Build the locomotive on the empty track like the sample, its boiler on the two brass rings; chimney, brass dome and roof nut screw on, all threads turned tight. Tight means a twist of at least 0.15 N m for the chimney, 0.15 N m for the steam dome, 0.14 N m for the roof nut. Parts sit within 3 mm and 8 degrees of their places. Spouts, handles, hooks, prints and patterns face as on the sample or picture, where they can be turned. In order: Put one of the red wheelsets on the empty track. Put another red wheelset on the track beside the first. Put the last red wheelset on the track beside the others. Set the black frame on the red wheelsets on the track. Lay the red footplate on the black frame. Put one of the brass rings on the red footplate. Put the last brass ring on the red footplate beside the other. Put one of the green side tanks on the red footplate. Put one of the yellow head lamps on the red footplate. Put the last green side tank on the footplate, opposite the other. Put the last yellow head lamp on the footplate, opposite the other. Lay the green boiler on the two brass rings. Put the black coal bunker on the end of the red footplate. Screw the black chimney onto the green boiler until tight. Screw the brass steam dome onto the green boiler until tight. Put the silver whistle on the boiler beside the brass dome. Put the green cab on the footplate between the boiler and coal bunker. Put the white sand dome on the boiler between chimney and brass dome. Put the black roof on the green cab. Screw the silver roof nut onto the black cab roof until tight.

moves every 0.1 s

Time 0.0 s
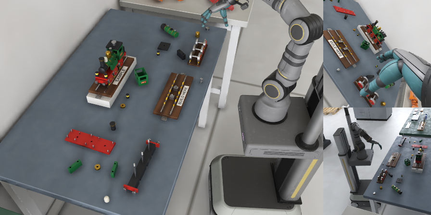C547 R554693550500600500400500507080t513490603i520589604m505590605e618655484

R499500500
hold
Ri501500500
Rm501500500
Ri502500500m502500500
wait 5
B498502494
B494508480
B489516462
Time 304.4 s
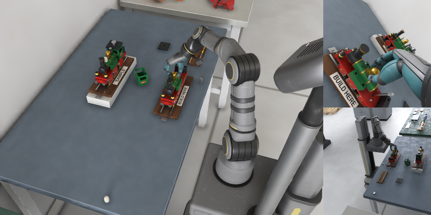C547 R511728511500600500400500506017t512523604i520553605m505554605e559660441

R499500500500503500500t504527489i498488495m499488494
R499500500500504500500t504525490i498489496
R499501500500504500500t504526490i498488496m500488495
R499501501500504500500
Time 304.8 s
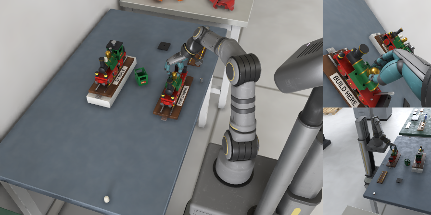C547 R511728511500600500400500509015t511525604i520552605m505553605e559660440

R499501501500505500500
R499501501500511500500
R499501500500518500500
R499501500500523500500
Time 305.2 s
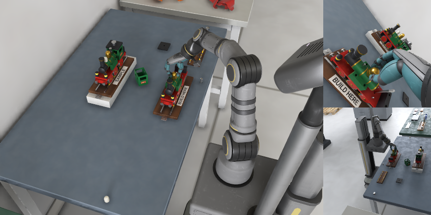C547 R511728511500600500402500522015t510525604i521551605m506554605e559659437

R499501501500526500500t506524490i498489496
R499501501500526500500
R499501502500526500500t508523491i498491497
R499501501500519500500i497492497m499488495
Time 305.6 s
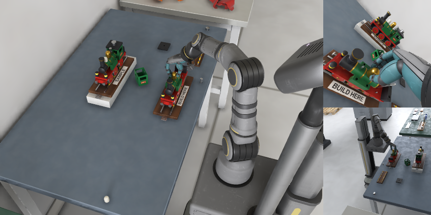C547 R510728511500600500411500545015t509525604i521551605m506554605e559657431

Rt509522492
R500501501
hold
hold
R500501501500499500500t508517495i499494498m499492497
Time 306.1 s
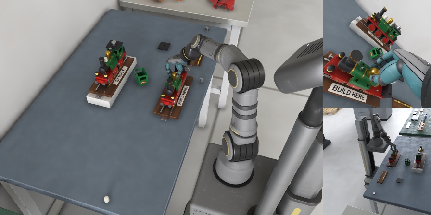C547 R510728511500600500415500553015t509525604i520551605m506554605e559657430

R500501501500497500500t503506499i500498499m500497499
R500501501500490500500t500499500i500501500m500501500
R500501500500482499500t500499500m500501500
R499501500500471499500t500499500i499502500m500502500
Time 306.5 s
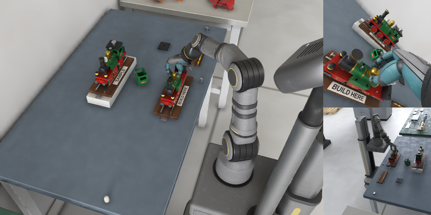C547 R511728511500600500411500546019t509523604i520553605m506555605e559657431

R499501500500464500500t500498500i500502500m500502500
R500500501499464500500t501495500i500505500m500505500
R500499501500469501500t503496500i500505500m500503500e503511527
R500499501500479500500t503498500m499502500
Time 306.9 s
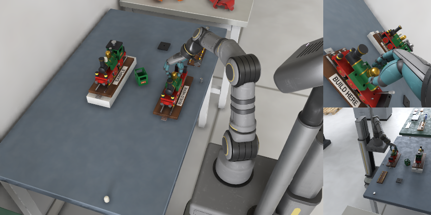C547 R510728511500600500401500514025t509520604i520557605m506559605e559660439

hold
Rt502501500
hold
hold
R500500500500501500500t500503500i500498500m500497500
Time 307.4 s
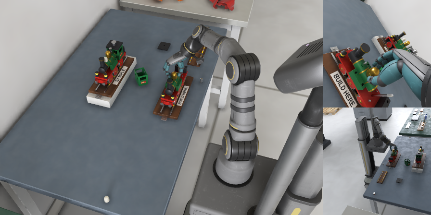C547 R511728511500600500400500500028t513519604i520559605m505560605e559661442

R500500500500502500500t500505500i500496500m500495500
R500500500500503500500m500495500
R499500500500504500500t500504500i500496500m500495500
R499500500500504500500t500499500i500496500m500495500
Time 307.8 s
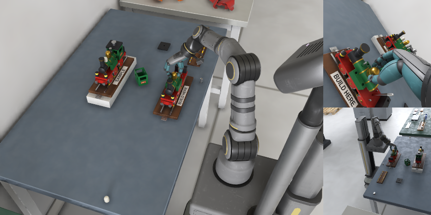C547 R511728511500600500400500503020t512523604i520555605m505555606e559661441

R499500500500504500500i500496500m500500499
R500500500500504500500t500502500i500501500m500498499
R500500500t501513497i499497499m500494498
R500500500500503500500t502520494i499493498m500490497
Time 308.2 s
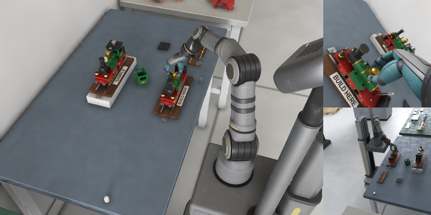C547 R511728511500600500400500507018t512523605i520554605m505554605e559660440

R499500500500504500500t502519494i499492498m499490496
R499501500500504500500t502519494i499492498m499489496
R499501500500505500500
R499501500500511500500t503519494
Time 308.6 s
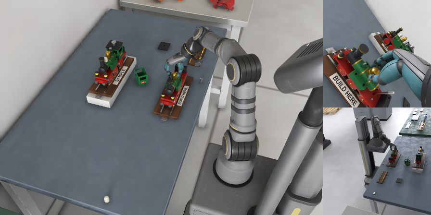C547 R511728511500600500401500511016t512524604i520552605m505553606e559660439

R499501500500517500500
R499500500500523500500t504522492i498492497m500489495
R499501500500526500500t505524491i498491496m500487494
R500501501500527500500t506526490i498490496m499486493
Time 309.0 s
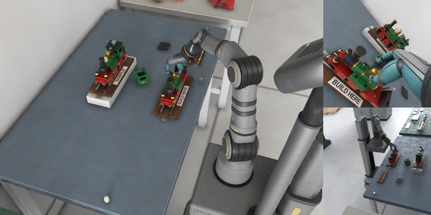C547 R511728511500600500404500528015t510524604i520551605m505553606e559658434

R500501501500526500500t508525490i498491497
R500500501500519500500
hold
Rt510523491
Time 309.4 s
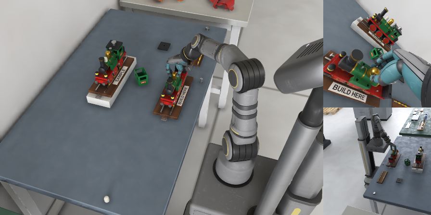C547 R511728511500600500414500551014t508526604i520551605m504553606e559657430

R499501501
Rt511522492m501487494
hold
R499501501500497500500t506511497i499495498m500493497
R499500500500490500500t499500500i500499500m499500500
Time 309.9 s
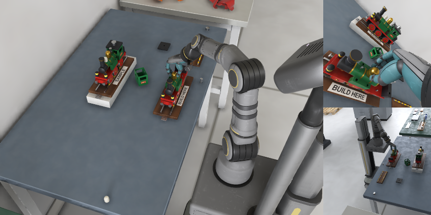C547 R511728511500600500415500553015t509525604i520552605m505553605e559657430

R499500500500488500500t499500500i500501500m499501500
R499499500500490500500t500499500i500502500m499502500
R500495500t500499500i500502500m499502500
R500488500t500498499i500503500m499503500
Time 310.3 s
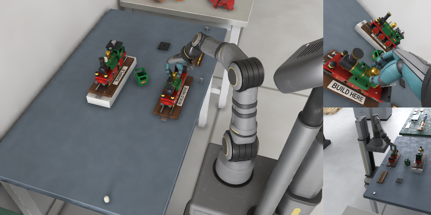C547 R511728511500600500410500543020t508522604i521554605m504555606e559657432

R500482500t502496500i500505500m501504500
R500480500t503497500
R499483500t504498500i499503500
R499489501t503500500
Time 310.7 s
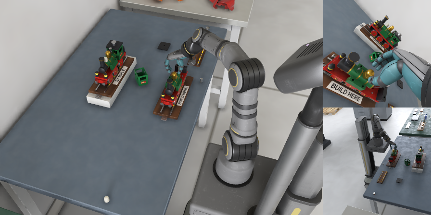C547 R511722511500600500410500543027t511519604i521559605m504559606e559657430

hold
R500498501
Rm501500499
hold
R500499501t500502501i500498501m501498500
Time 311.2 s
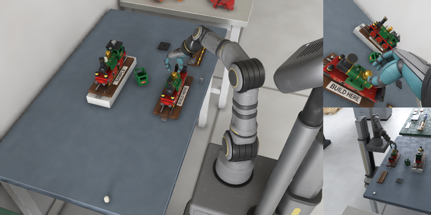C547 R511721511500600500410500543027t512519604i520559605m505559605e559657430

R505494504t501503500i500499500m500499500
R513490509t501511498i500495499m500494499
R529494520500497500500t500503500i500498500m500499500
R543502530499495500500t501508498i500495499m500496499
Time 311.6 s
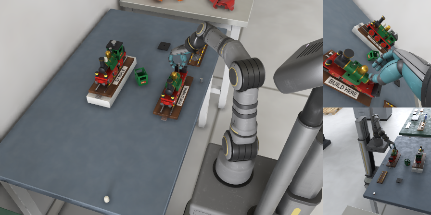C547 R516719514500600500409500541017t513526604i520556605m506556605e560657431

R554509538499493500500t500496501i500501501m500501501
R559514542500493500500i500501500
R558520540500493500500
R553527536500494500500i500501500m500501500
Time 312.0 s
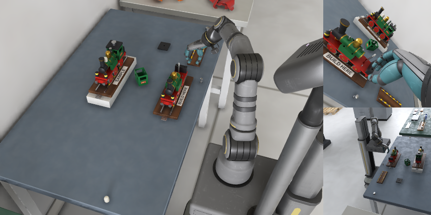C547 R534723527500600499406500534020t513523604i520556605m506556605e563661443

R541537528
R529545520
R516550511
R507551505
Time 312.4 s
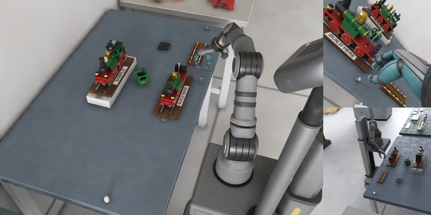C547 R543737533500600499405500532021t513523604i520557605m506557605e566668453

R502546502
R500539500
R499525500
hold
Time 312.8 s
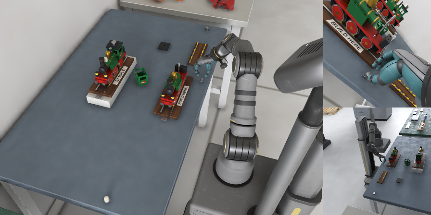C547 R544749534500600499405500532021t513523604i520557605m506557605e567671457

R500505499
hold
hold
hold
R499507501e504502502
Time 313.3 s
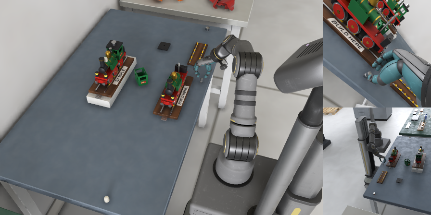C547 R544750533500600499405500532021t513523604i520557605m506557605e567671457

R499513501
R499517501
R499515500
R499510500501500500500
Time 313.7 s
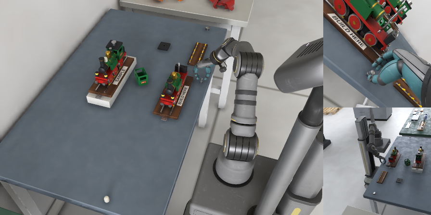C547 R544754534500600499405500532021t513523604i520557605m506557605e569672459

hold
hold
hold
hold
Rt500505500i500495500m500495500
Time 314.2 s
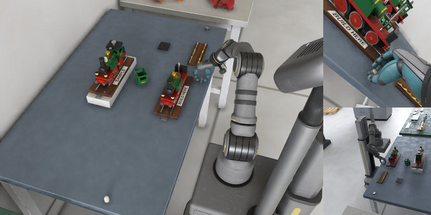C547 R544755534500600500405500532021t513523604i520556605m506556605e569673459

R500501500
Rt500505500i500495500m500495500
Rt500504500i500495500m500495500
R499500500t500504500i500495500m500495500
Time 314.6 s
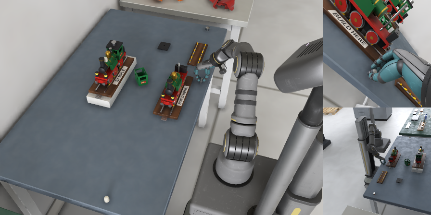C547 R544756534500600500405500532009t513528605i520550606m506550605e569673459

Rt500504500i500494500m500495500
Rt499500500i500494500m500499500
Rt500503499i500498499m500499499
Rt501508497i499498498m500497498
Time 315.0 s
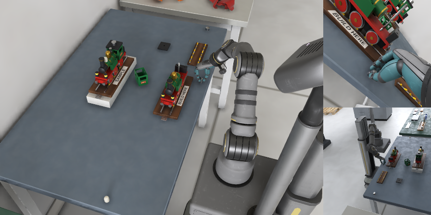C547 R544755534500600500405500532006t513528605i520546606m506548605e569673459

Rt502512496i499498498m499495498
Rt501509498m499496499
R500498500t501507498i499496499m500496498
R500490500m500496498
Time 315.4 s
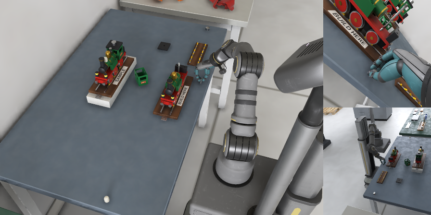C547 R544755534500600500405500532004t513531604i520548605m505548606e569673459

R499479500
R498467499
R496459498t500508497
R491453495i499495498
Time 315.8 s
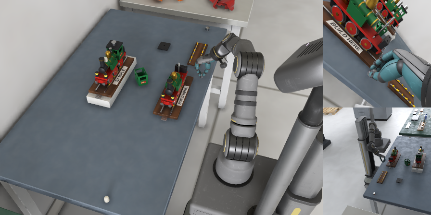C547 R543745534500600500405500532004t513531604i520547606m505548605e568670456

R483451491
R473452485
R464454480500501500500
R457456477
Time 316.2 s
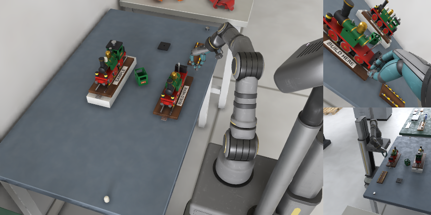C547 R535730529500600500405500533004t513530604i520547605m505548605e565665449

R454457475500502500500
R453458475t501509497m500495498
R454462475t501510497i499495498
R459478478
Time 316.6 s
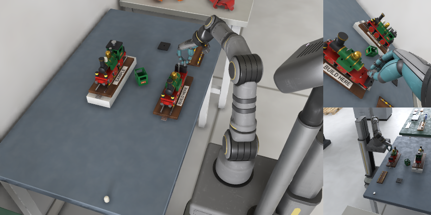C547 R520717521500600501406500534004t513530604i520547605m506547605e561660440

R466496482
R478512488
R488519493
R495516497
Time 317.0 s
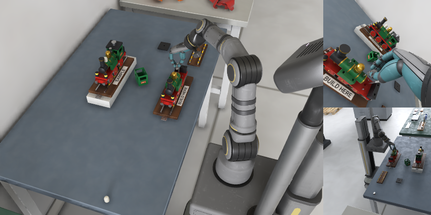C547 R514719517500600500406500534004t513531604i520547605m506548605e559659437

hold
hold
hold
hold
R500502500501500500500
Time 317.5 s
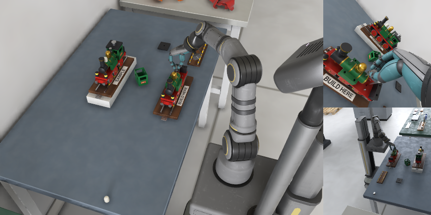C547 R513722517500600500406500534004t513531604i520547605m506548605e559659437

R500505500502500500500
R500506500
R500506500502500500500
R500506501
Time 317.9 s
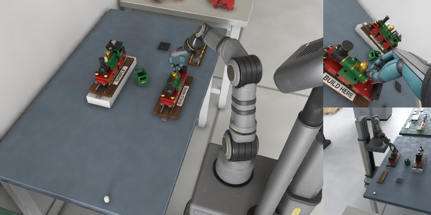C547 R513724517500600503406499534004t513531604i520547605m506548605e559659437

R500506501
R499507500
R499507500
R499505500
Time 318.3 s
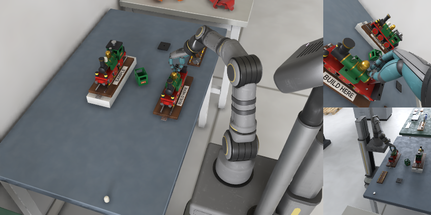C547 R513726517500600503406499534004t513531604i520547605m506548605e559659437

hold
hold
hold
Rt502507498i499496499m500496498
Rt501503499i500499499m500499499
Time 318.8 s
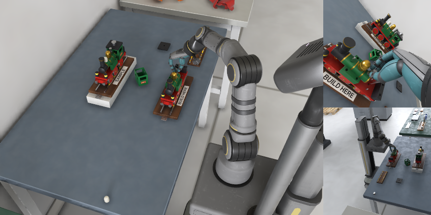C547 R513726517500600503406499534004t513530604i521547605m506548605e559659437

Rt500499500i500501500m500501500
Rt499499500i500501500
Rt499498500i500502500m500502500
Rt500498500i500502500m500503500
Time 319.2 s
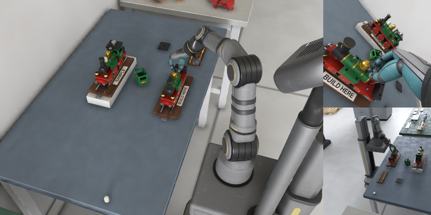C547 R513726517500600503406499534008t513528604i521549605m506549605e559659437

Rt500494500i500507500m500507500
Rt500489500i500511500m500511500
Rt500485500i499515500m500515500
Rt500482500i499517500m500517500
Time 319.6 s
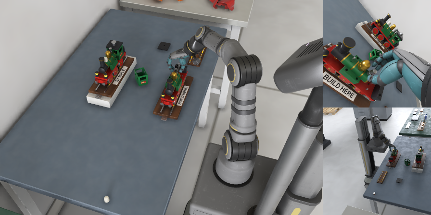C547 R513726517500600503406499534029t513519605i521560605m506560605e559659437

Rt500481500i499518500m500518500
Rt500486500i500515500m500514500
Ri500509500
hold
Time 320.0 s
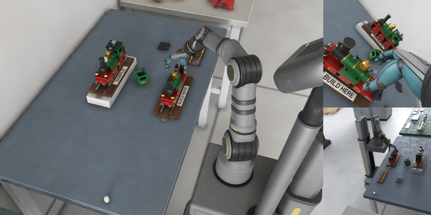C547 R513726517500600503406499534064t513501605i520578606m506578606e559659437

R500498500
R500490500
R498481501
R492473504500501500500
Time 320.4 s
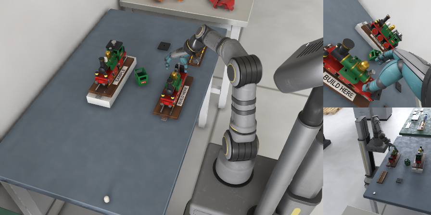C547 R513724517500600503406499534068t513499605i520580606m506580606e559659437

R485472508500503500500
R476483512500510500500
R469496515499516500500
R465508517499522500500
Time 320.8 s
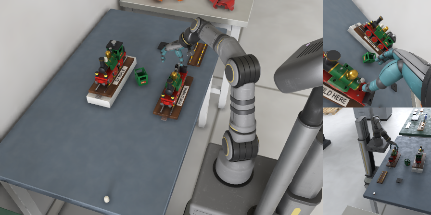C547 R507718520500600503409499541068t513499605i520580606m506580606e557659438

R464512518499524500500
R464514518500525501500
R465514518500525501500
R464514518500525501500
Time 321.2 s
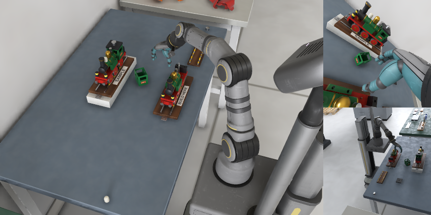C547 R496722526501600501423500564068t513499605i520580606m506580606e552662442

R464514517500525500500
R464514517500525500500
R464514517500525500500
R465516517500525501500
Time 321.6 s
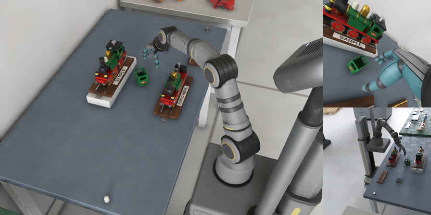C547 R485726532501600500443500582068t513499605i520580606m506580606e542667445

R466519517500524501500
R470527515500518501500
R475533512500512500500
R484535508
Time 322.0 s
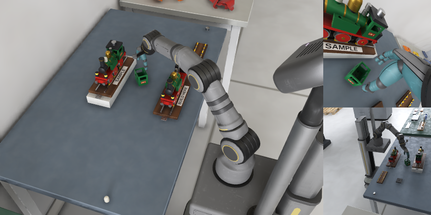C547 R476733536500600499461501592068t513499605i520580606m506580605e531675449

R491532504
R497522502
hold
hold
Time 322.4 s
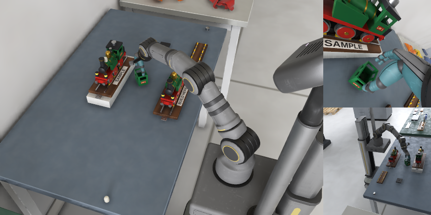C547 R473742538501600499465501593068t513499605i520580606m506580605e528679451

hold
hold
hold
R500505499
R500510499
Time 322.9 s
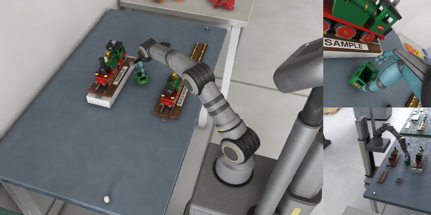C547 R473743538500600499464501593068t513499605i520580606m506580605e528679451

R500514499
R500513500
R500509500
hold
